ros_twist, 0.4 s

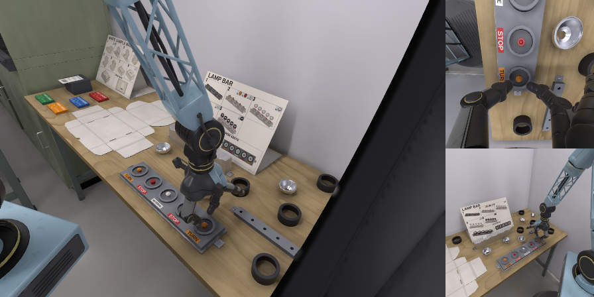R 385 -303 929, 4 -2 -100, 90 -43 4, 26, tips 0 -26 176, 30 124 157, 0 24 178, -30 125 157. Camera -55 -470 1487, 79 22 -58, 30 -95 4

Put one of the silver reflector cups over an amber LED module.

twist: {linear: {x: 0.000, y: 0.000, z: 0.000}, angular: {x: 0.00, y: 0.00, z: 0.00}}
gripper: {position: 0.049}
thumb: {thumb_x: 0.000, thumb_y: -0.047, thumb_z: 0.014}
index: {index_x: 0.000, index_y: -0.024, index_z: 0.020}
middle: {middle_x: 0.000, middle_y: 0.049, middle_z: 0.013}
ring: {ring_x: 0.000, ring_y: -0.025, ring_z: 0.020}
